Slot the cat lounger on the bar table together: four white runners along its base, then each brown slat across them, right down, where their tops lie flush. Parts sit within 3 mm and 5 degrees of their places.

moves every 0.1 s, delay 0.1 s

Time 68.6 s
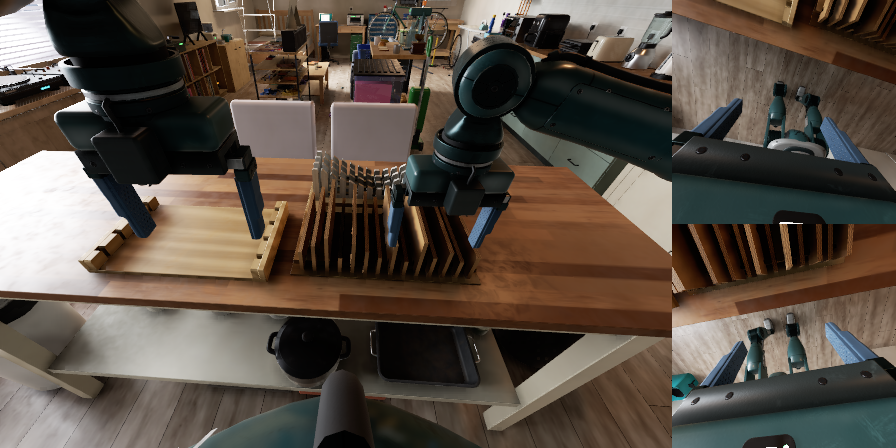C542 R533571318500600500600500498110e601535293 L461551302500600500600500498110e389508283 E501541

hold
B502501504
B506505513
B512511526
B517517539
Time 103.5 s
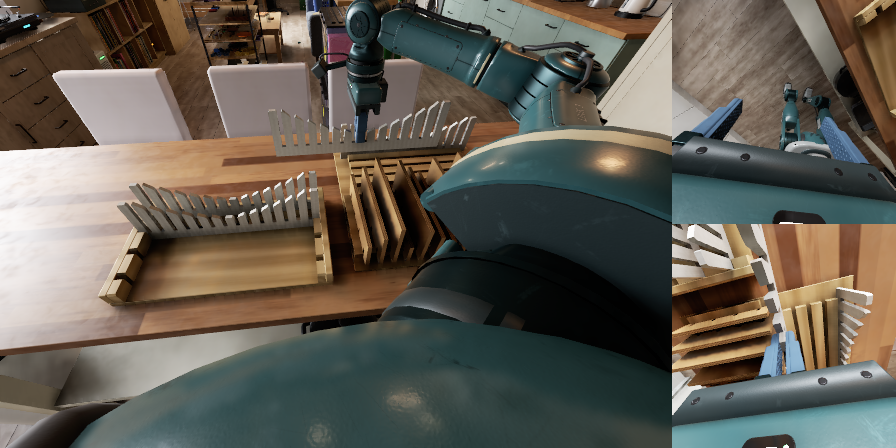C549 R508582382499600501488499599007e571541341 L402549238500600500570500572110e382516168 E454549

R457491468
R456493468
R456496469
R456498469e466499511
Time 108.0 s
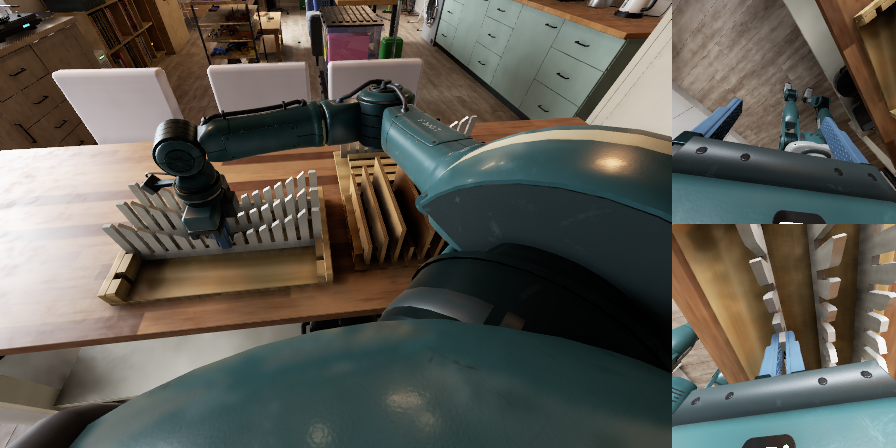C549 R442607330499600501489499599007e515552349 L402548238500600500570500572110e382516168 E454549

R503503499
R500500500500500500500
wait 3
R500500500500500500515
hold
hold
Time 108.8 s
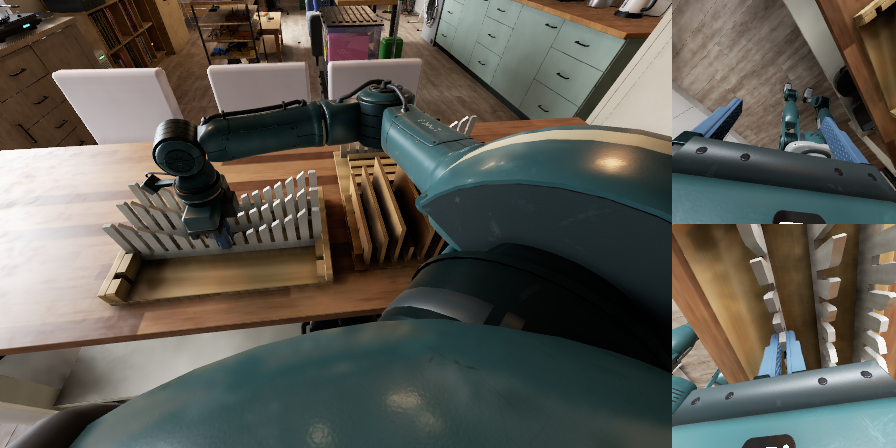C549 R442607330499600501489499599013e515552349 L402548238500600500570500572110e382516168 E454549

hold
hold
R501496500
R502490500500499499500
R502476500
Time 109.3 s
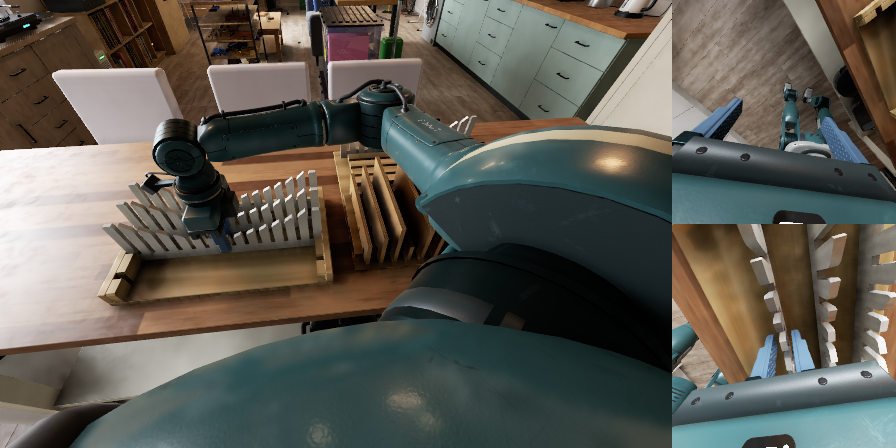C549 R442607330499600501489499599022e515552349 L402548238500600500570500572110e382516168 E454549

R503463501
R513463511
R526472523
R536482532
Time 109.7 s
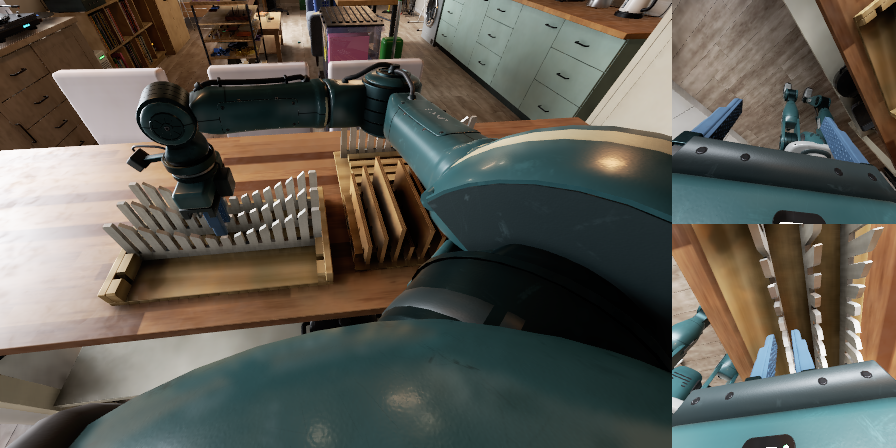C549 R445594332499600501488499599022e518547350 L402548238500600500570500572110e382516168 E454549

R540488535
R542490536e544493501
R542490537e544492498
R542491538e542493496
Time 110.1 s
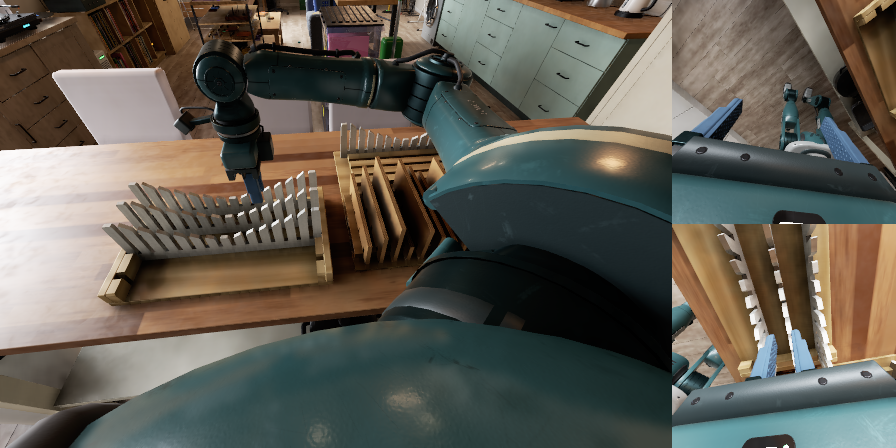C549 R461588346499600501488499599022e536544351 L402548238500600500570500572110e382516168 E454549

R542494537e538494494
R542496537
R543496538
R544500538
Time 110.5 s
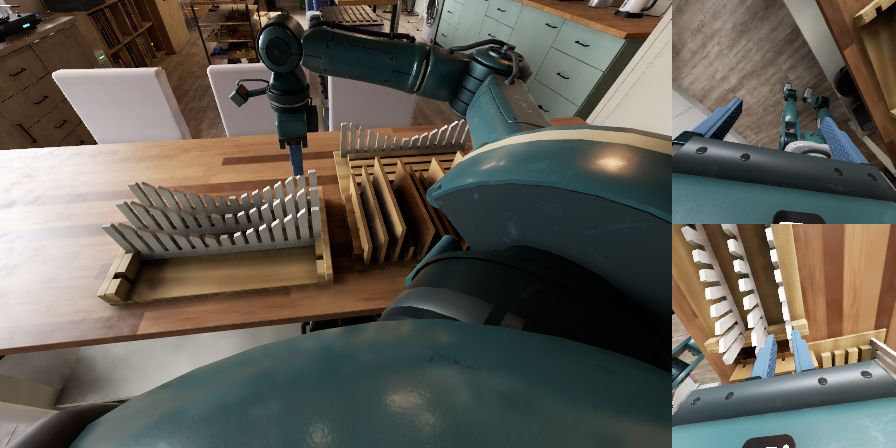C549 R480584362499600500488499599022e553541349 L402548238500600500570500572110e382516168 E454549

R543503537
R543505537
R543506538
R542506538
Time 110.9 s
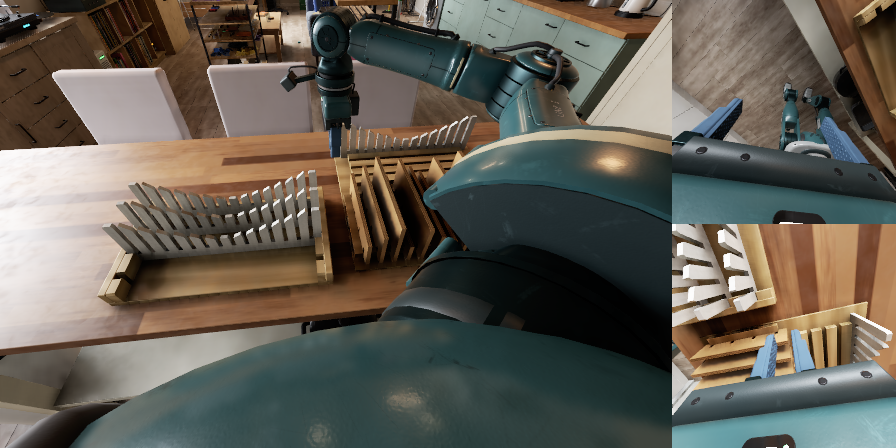C549 R498585378499600500488500599022e565541344 L402548238500600500570500572110e382516168 E454549

R543507537
R543507537
R543507537501500499500
R543507537
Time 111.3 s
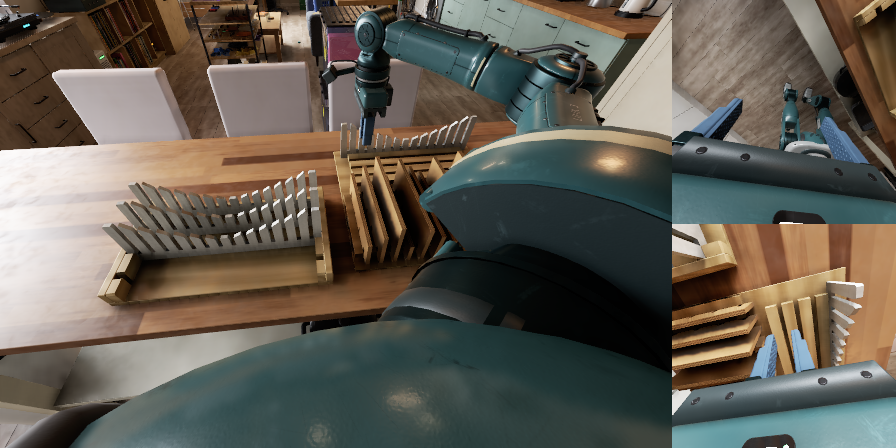C549 R517588394499600500488500599022e571541342 L402548238500600500570500572110e382516168 E454549

R543507537
R541506536500500499500e491499505
R539506535e485497508
R532505530
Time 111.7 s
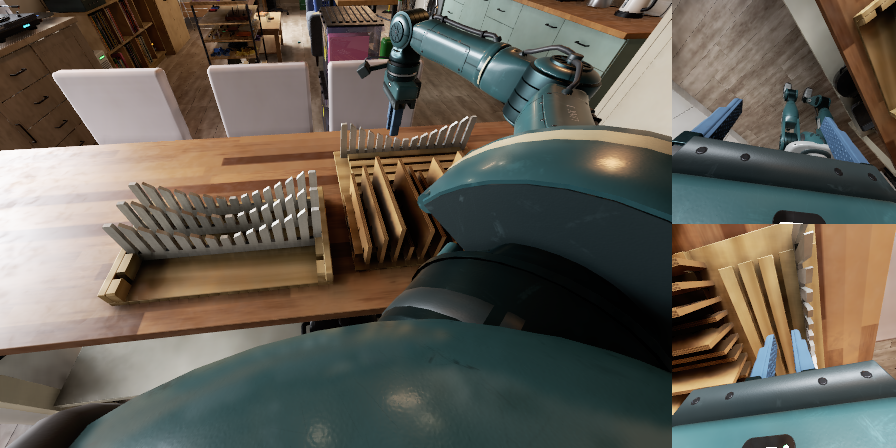C549 R535591409499600500488500599022e569541343 L402548238500600500570500572110e382516168 E454549

R527505524
R517506515
R507507508
R501505503
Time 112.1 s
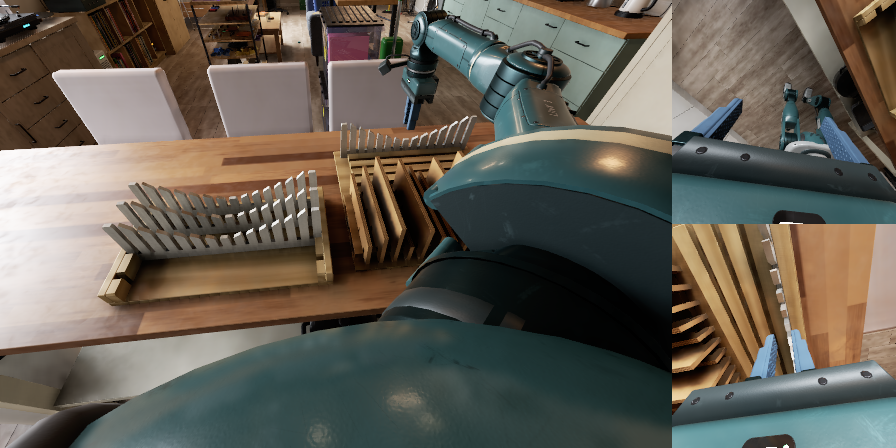C549 R547594419499600500488500599022e562541346 L402548238500600500570500572110e382516168 E454549

R500502501
hold
hold
hold
R500505500500501500500
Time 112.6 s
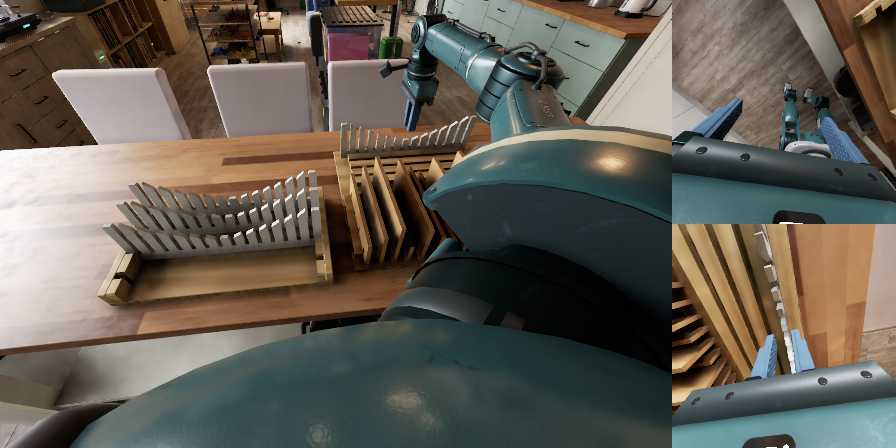C549 R547595420500600500488500599022e561542346 L402548238500600500570500572110e382516168 E454549

R500511500
R500518500
R499522501
R500523500500500501500
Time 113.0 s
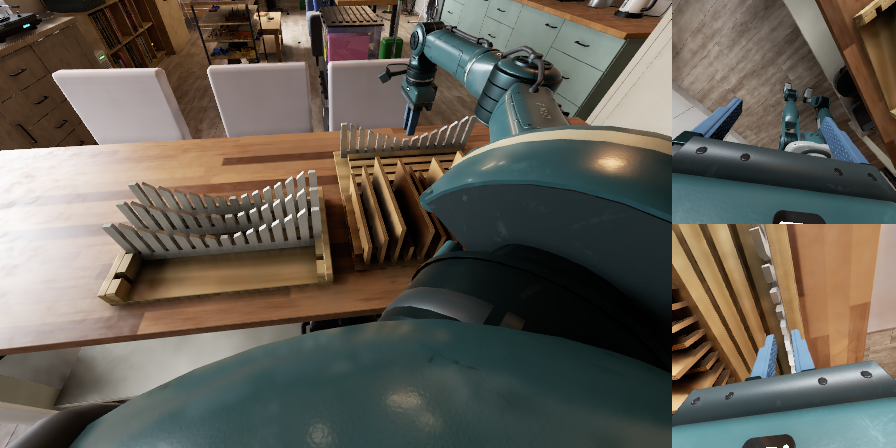C549 R547599420500600500489500599022e561543346 L402548238500600500570500572110e382516168 E454549

R500520500
R501514500
R499509500
R500505500
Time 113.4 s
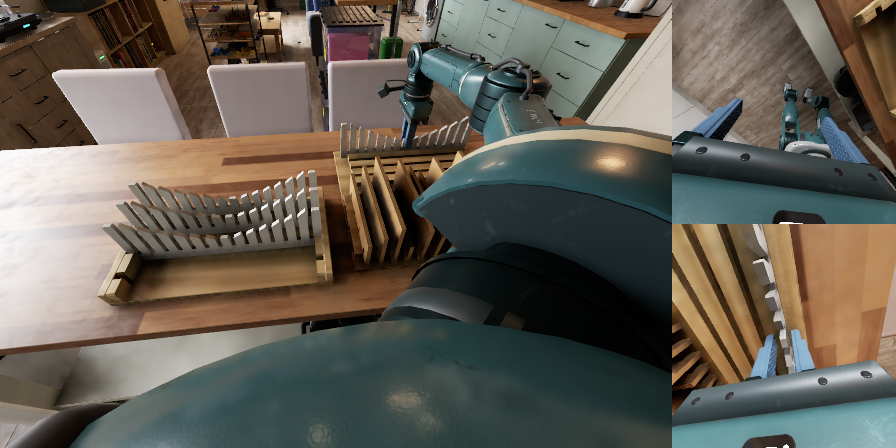C549 R547608420499600500489500599022e560546346 L402548238500600500570500572110e382516168 E454549

hold
hold
R500500500500500500478
hold
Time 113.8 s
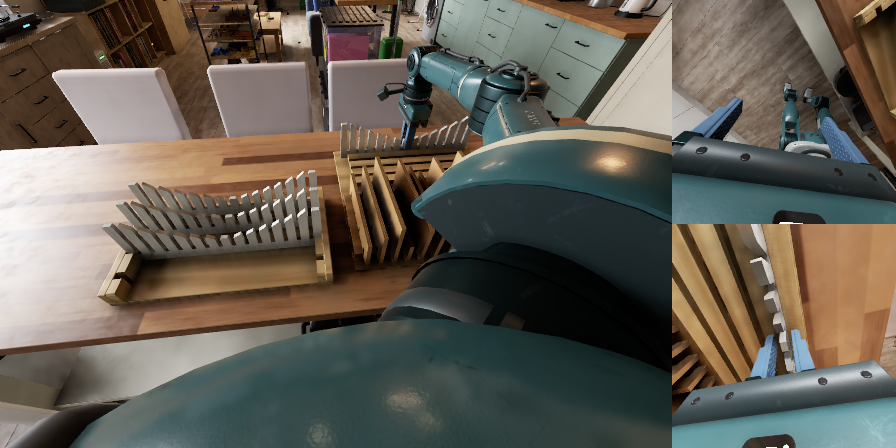C549 R547609420499600500489500599022e559547346 L402548238500600500570500572110e382516168 E454549

hold
hold
hold
hold
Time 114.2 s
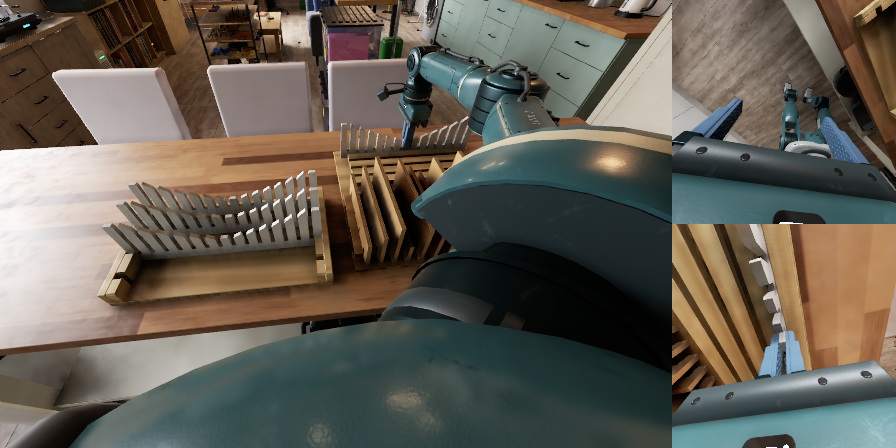C549 R547609420499600500489500599007e559547346 L402548238500600500570500572110e382516168 E454549

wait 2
R500493500
R500485500
R499473499
R495465496
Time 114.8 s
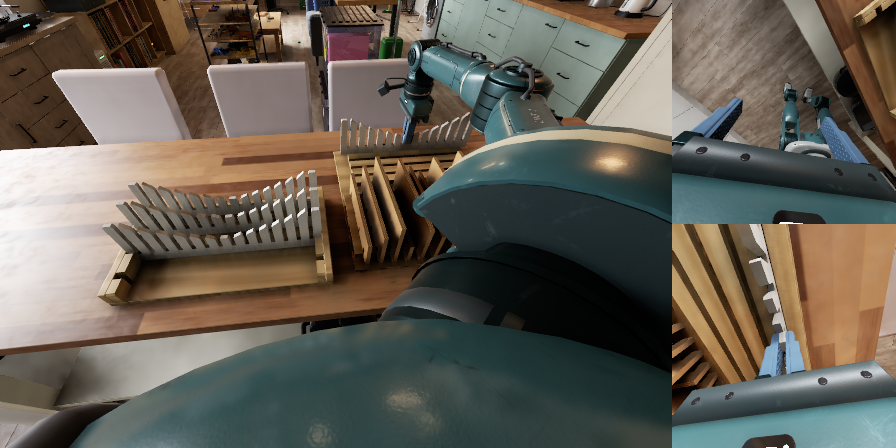C549 R547605420499600500489500599007e560546346 L402548238500600500570500572110e382516168 E454549

R484467486
R473475475
R466481467
R462485464
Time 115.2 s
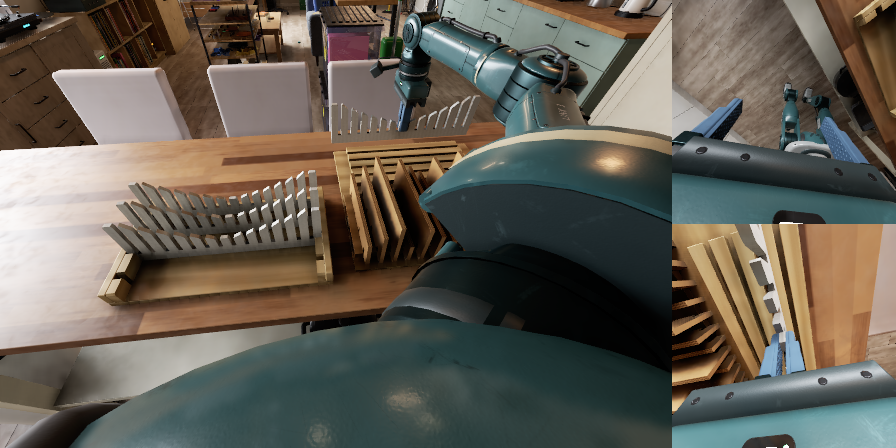C549 R539592413500600501489499599007e567542344 L402548238500600500570500572110e382516168 E454549

R460487463
R460488463
R461488463e503496499
R461488463e498496502
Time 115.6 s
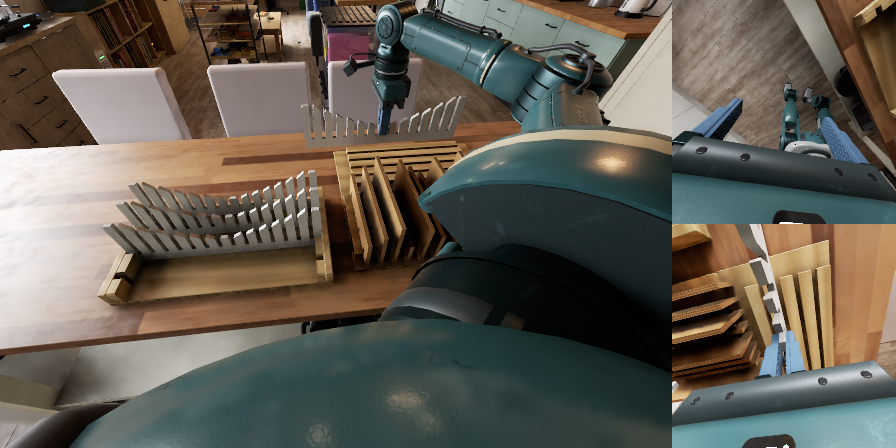C549 R523586397500600501489499599007e572541341 L402548238500600500570500572110e382516168 E454549

R461487463499500501500e494498504
R460488463e491499506
R460488463e487498507
R460490463
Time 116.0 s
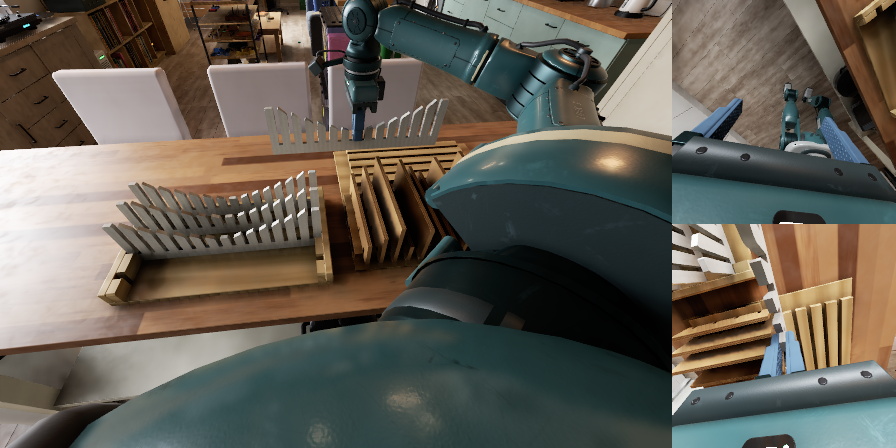C549 R506581382499600501489499599007e570540342 L402548238500600500570500572110e382516168 E454549

R460492463
R460494462
R460496462
R461498463
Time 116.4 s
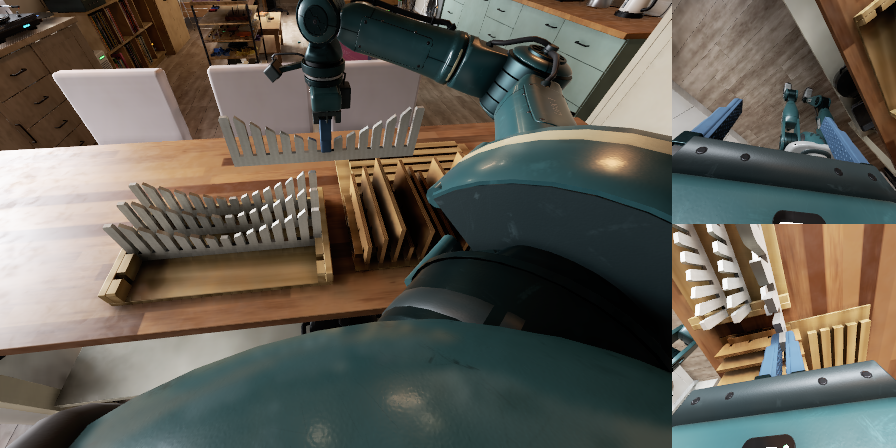C549 R490578366500600501489499599007e562540346 L402548238500600500570500572110e382516168 E454549

R461499463e469498510
R461499463e465496509
R460499462e462498508
R460499462e459500506
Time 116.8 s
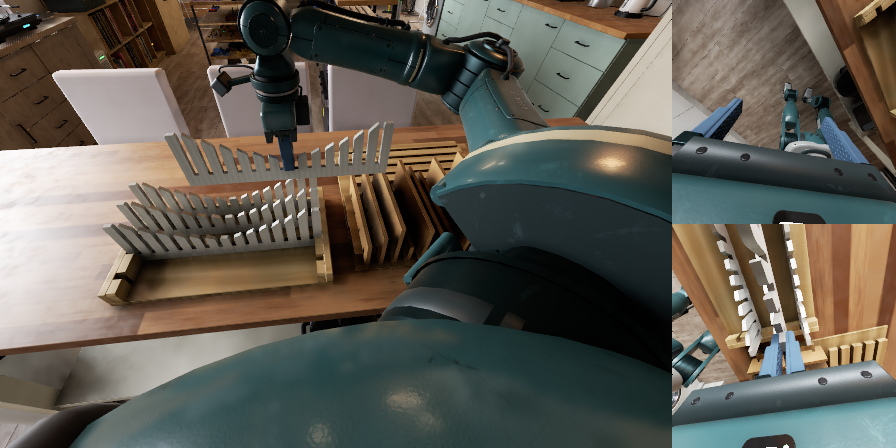C549 R473577350500600501489499599007e548539350 L402548238500600500570500572110e382516168 E454549

R461499463e457500503
R461499463e456498499
R461499463499500500500e453498497
R461499463e453497494
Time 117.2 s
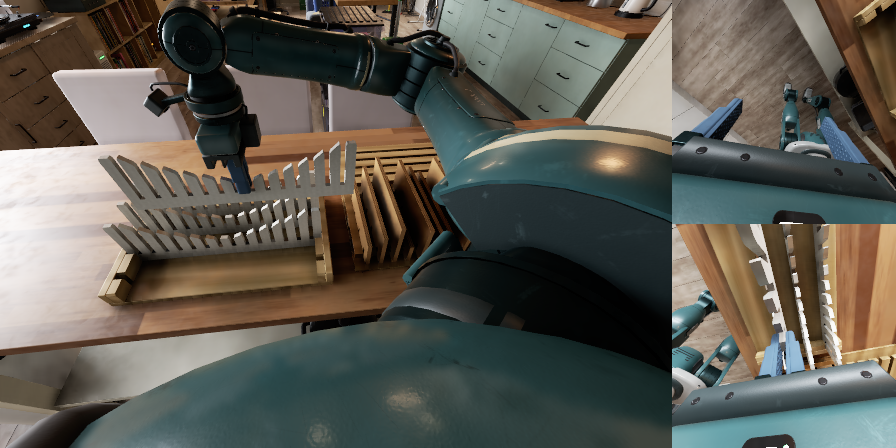C549 R456577334500600501489499599007e529539351 L402548238500600500570500572110e382516168 E454549

R462499464
R466499468
R472500473
R478501479
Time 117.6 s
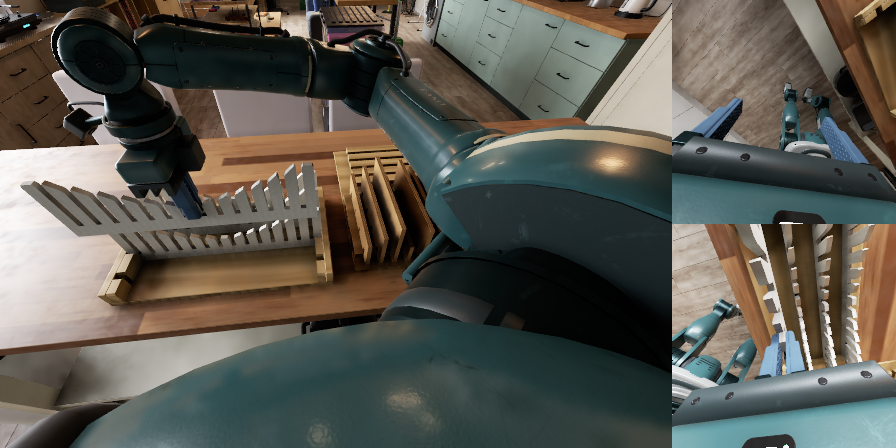C549 R440576320500600500489500599007e510538348 L402548238500600500570500572110e382516168 E454549

R487503488
R494506495
R499505498
hold
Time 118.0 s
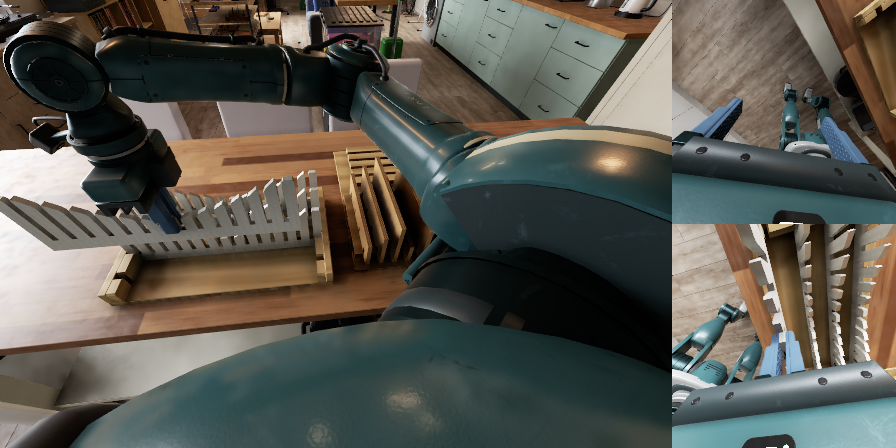C549 R435578315500600500489500599007e502538345 L402548238500600500570500572110e382516168 E454549

hold
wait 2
R503505501
R506512501500499501500
R512523502500499503500
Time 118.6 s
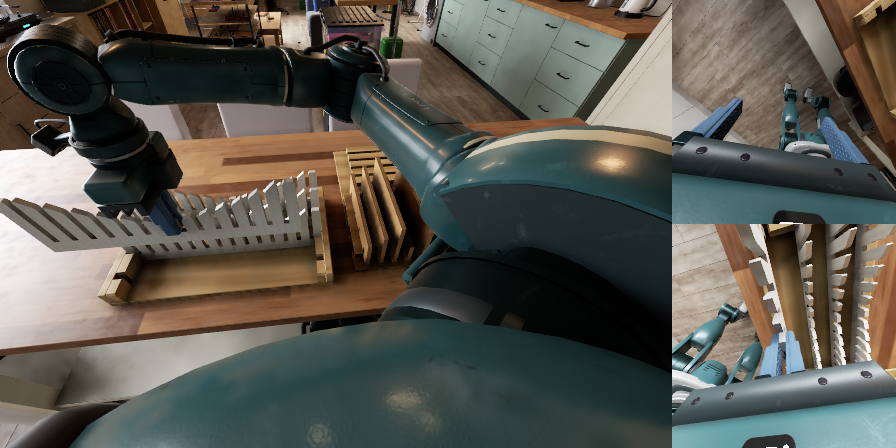C549 R436579315500600500489500599007e503539346 L402548238500600500570500572110e382516168 E454549

R516531503500500504500
R515532503
R511528501500500502500e516510504
R506523500e510508502
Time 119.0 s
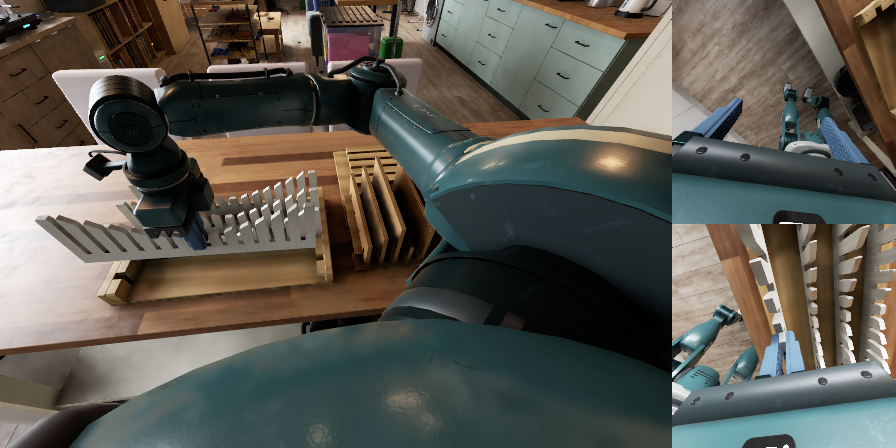C549 R441590316496600500488499599007e511546348 L402548238500600500570500572110e382516168 E454549

R503518500
R501513500
R501510501
R503507501
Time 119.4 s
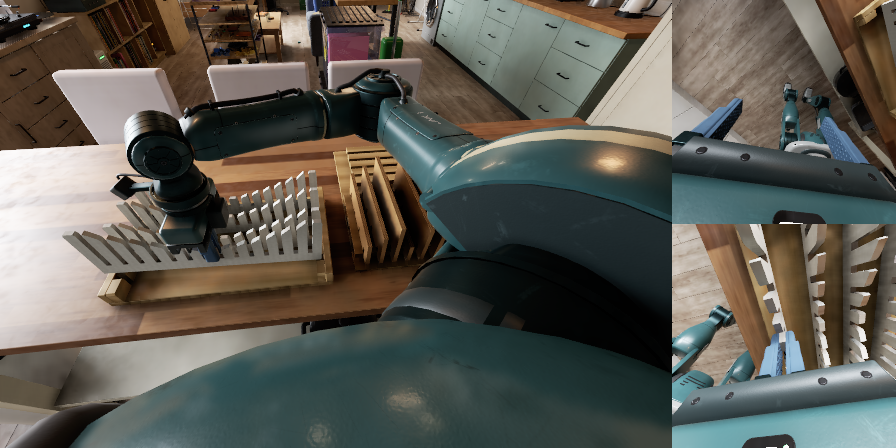C549 R443598316494600500488499599007e513549349 L402548238500600500570500572110e382516168 E454549

R504505501
R503505500
R502506500500500499500
R502509500500500498500
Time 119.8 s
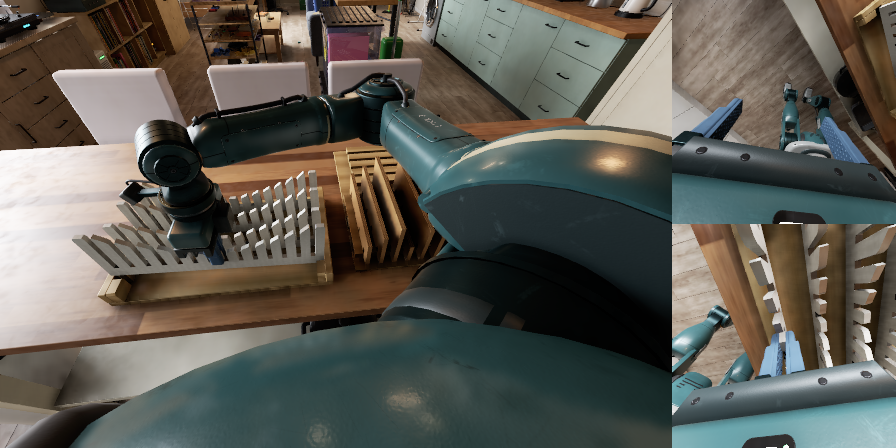C549 R444601317494600500488499599007e515550349 L402548238500600500570500572110e382516168 E454549

R502510500500500497500
R502511500
R502512500500499498500
R502511500501499498500
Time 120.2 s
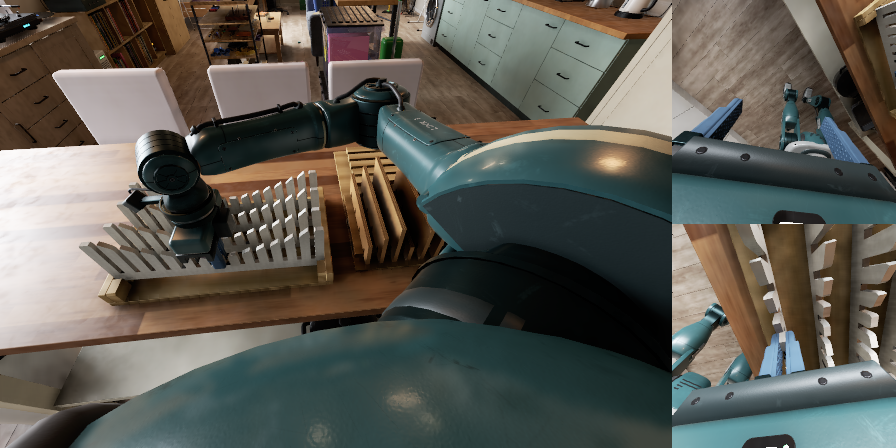C549 R444605317497600500489499599007e514552348 L402548238500600500570500572110e383516168 E454549

R502510500
R502507500500500500500
hold
hold
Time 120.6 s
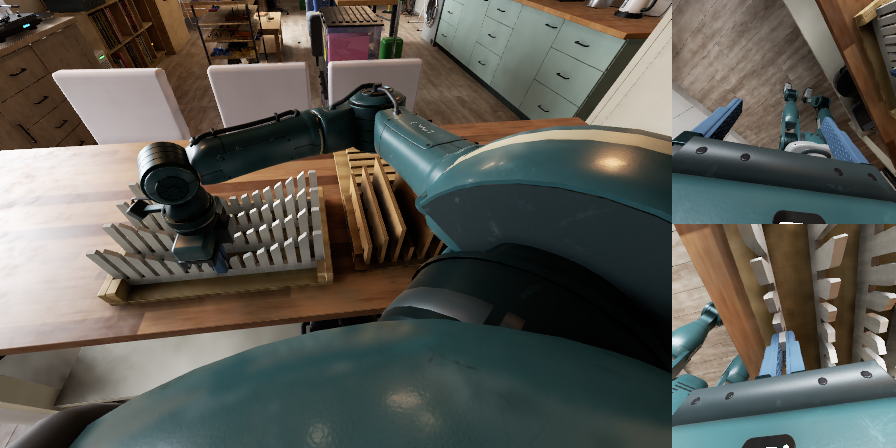C549 R444608317499600501488499599007e512553348 L402548238500600500570500572110e382516168 E454549

R500500500500500500500
hold
hold
hold
R500500500500500500515
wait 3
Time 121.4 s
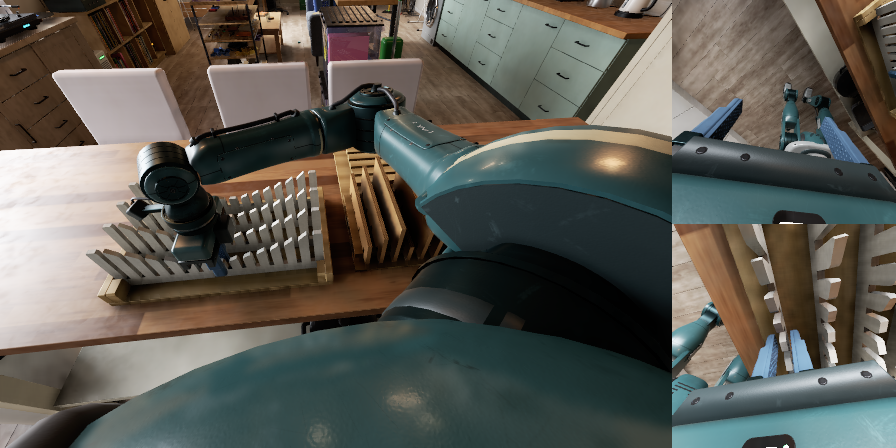C549 R444608317499600501488499599022e512553348 L402548238500600500570500572110e382516168 E454549

hold
R501496500500500499500
R502490500
R501478500
R502466501500501500495
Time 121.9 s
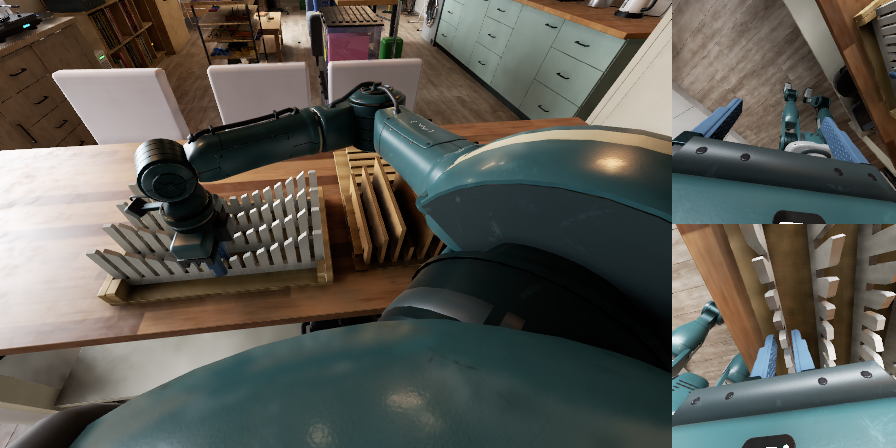C549 R444606316500600501488499599022e512552348 L402548238500600500570500572110e382516168 E454549

R509466503499506500500
R519475506499511500500
R527484508500515499500
R531489509500517499500
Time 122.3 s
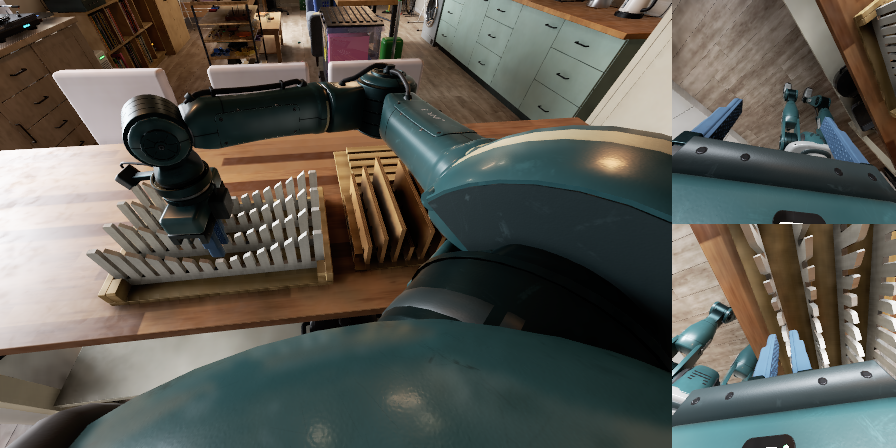C549 R448593318499600501496499600017e516547349 L402548238500600500570500572110e382516168 E454549

R533492510500518500500
R533493511500519500500
R533492510500519499500
R533492510500519499500e536492500
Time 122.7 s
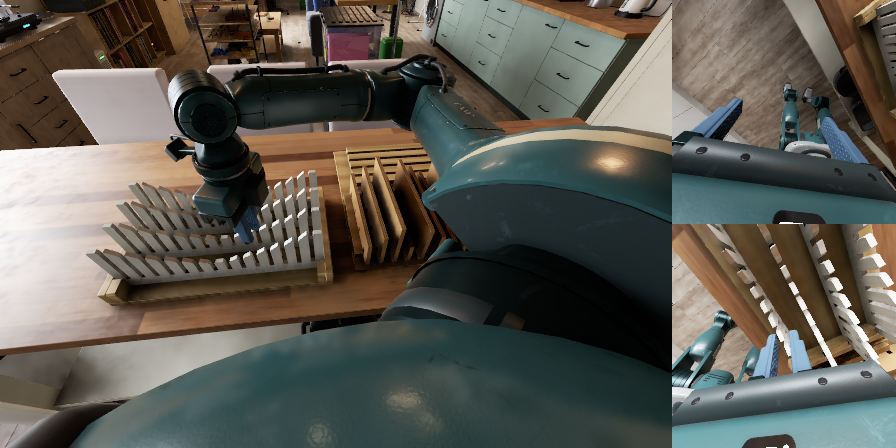C549 R462589322499600501523499597017e530545351 L402548238500600500570500572110e382516168 E454549

R533492510500518500500
R533493510500518500500
R533494510500519499500
R533495511499519499500
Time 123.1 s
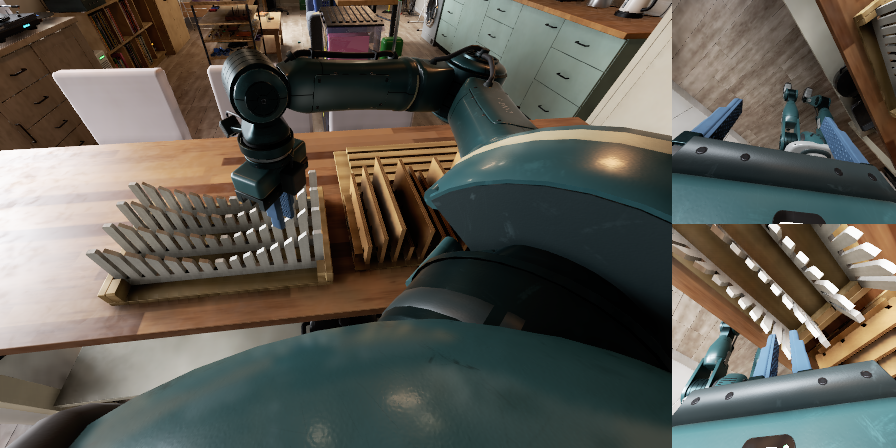C549 R476585326500600501549499587017e546542350 L402548238500600500570500572110e382516168 E454549

R533496511499519500500
R533497510500518500500
R533498510500518499500
R533498510500519499500
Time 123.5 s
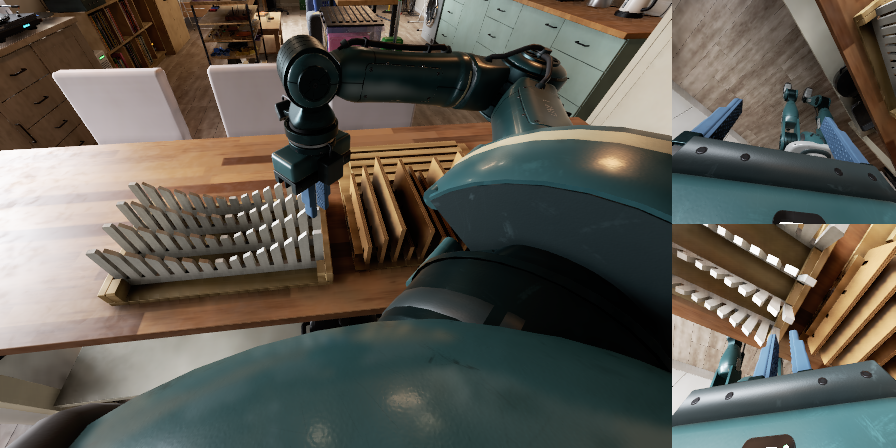C549 R490584330500600501571500570017e563541345 L402548238500600500570500572110e382516168 E454549

R532498510500519500500
R533498510500518500500
R533498511500518500500
R533498510500519500500
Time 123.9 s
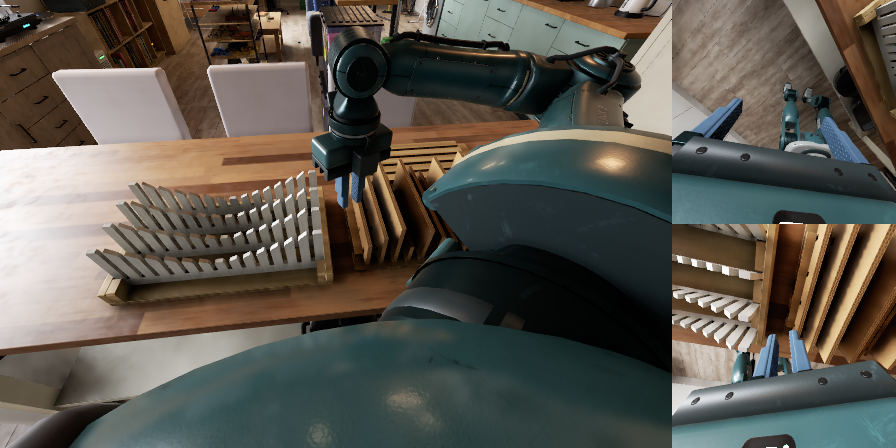C549 R504583335500600500588500548017e579539336 L402548238500600500570500572110e382516168 E454549

R531499510500518500500
R530499509500517499500
R526499508500514499500
R520499507500511500500
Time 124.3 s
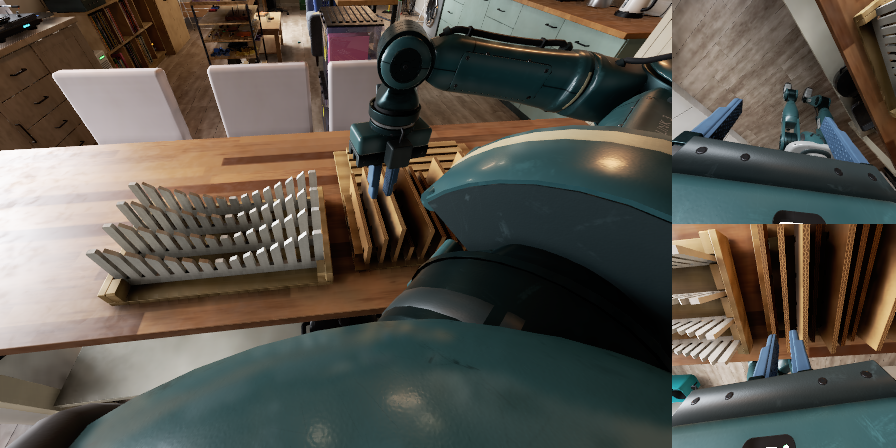C549 R519582339500600500598500520017e593536322 L402548238500600500570500572110e382516168 E454549

R513502505500507500500
R507506502500504500500
R502506501
hold
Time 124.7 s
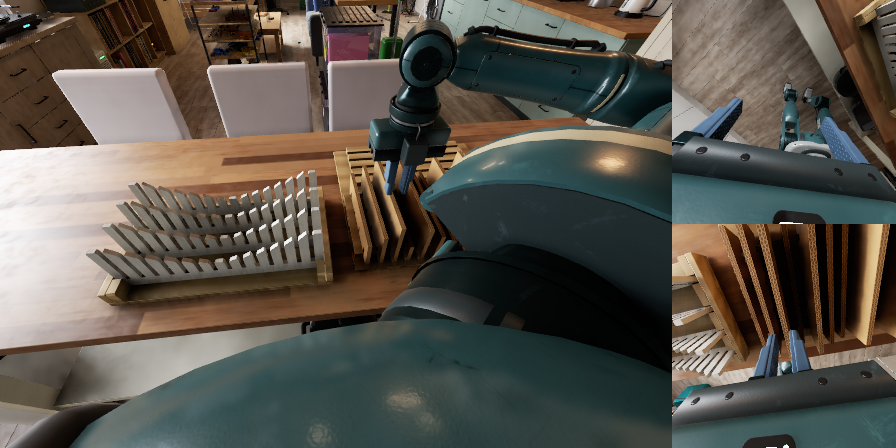C549 R524583341500600500599500511017e596536319 L402548238500600500570500572110e382516168 E454549

hold
hold
hold
R500503505
R499506510
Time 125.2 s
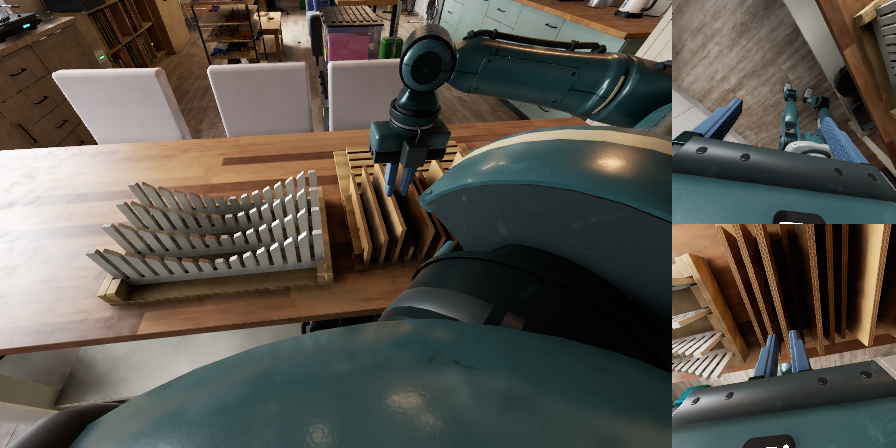C549 R524584341500600500599500511017e596536319 L402548238500600500570500572110e382516168 E454549

R499510517
R498513520
R498516517
R499517511
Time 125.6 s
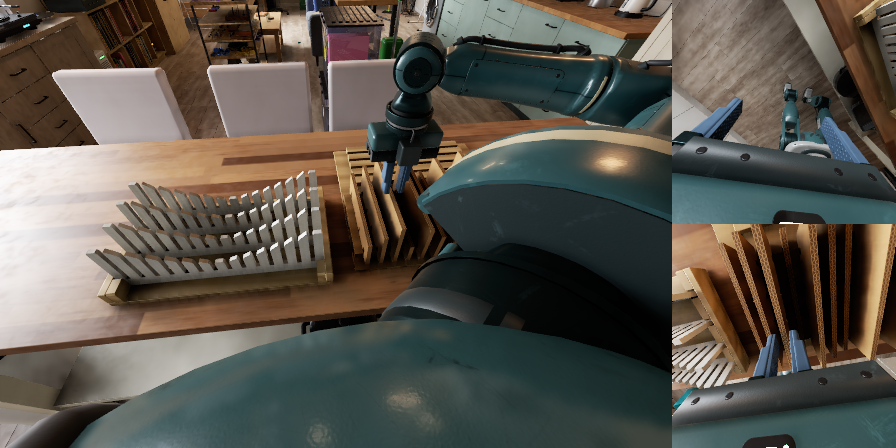C549 R524588347500600500599500511017e594536321 L402548238500600500570500572110e382516168 E454549

R500514506
R500510503
hold
R500501501
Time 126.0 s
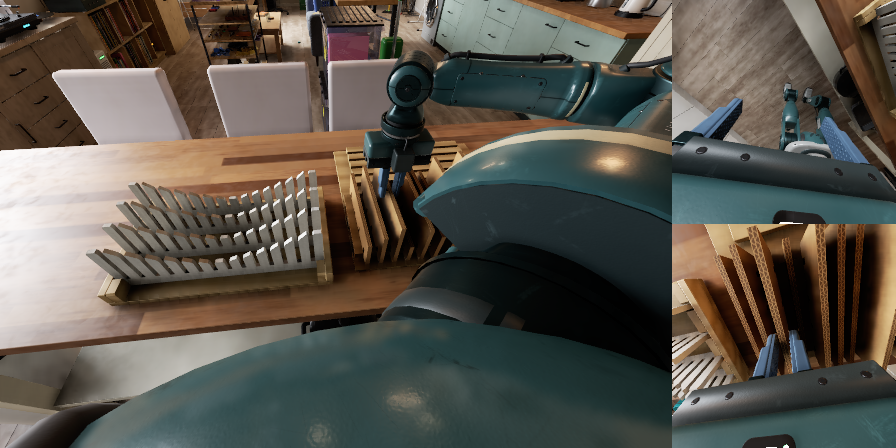C549 R523594351500600500599500511017e593536322 L402548238500600500570500572110e382516168 E454549

hold
R500500500500500500483
hold
hold
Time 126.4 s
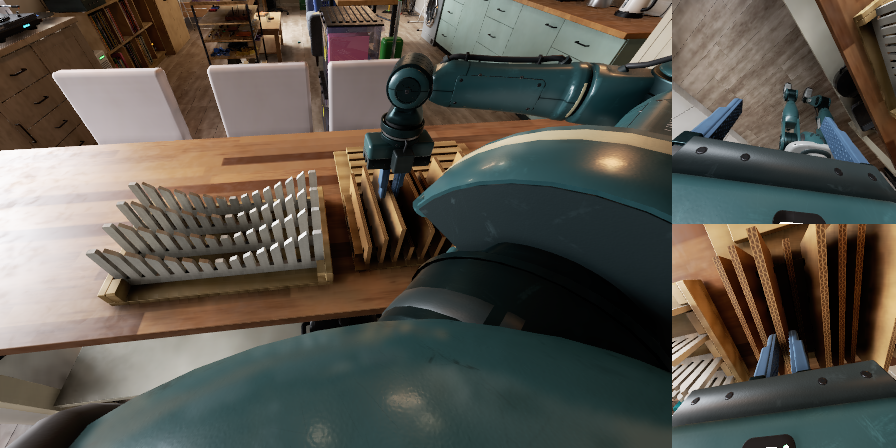C549 R523594351500600500599500511010e593536322 L402548238500600500570500572110e382516168 E454549

hold
hold
hold
R500494500
R499485500
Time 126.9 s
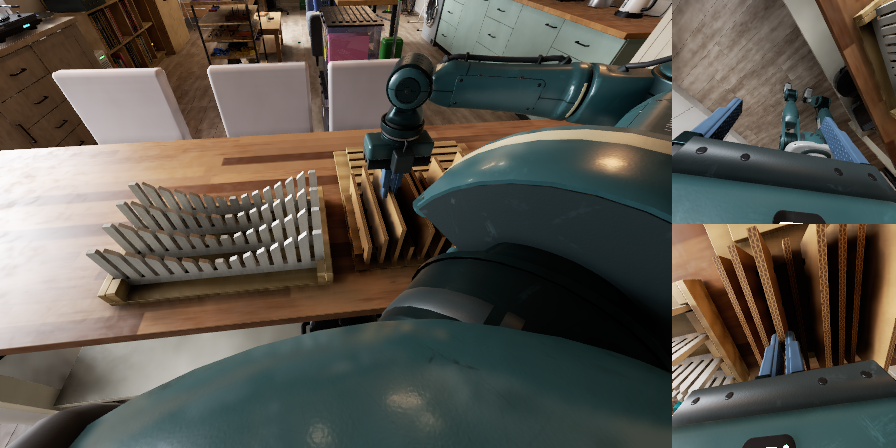C549 R523594351500600500599500511007e593536323 L402548238500600500570500572110e382516168 E454549

R499472500e499503502
R498460500e497505504
R493452500
R485451498
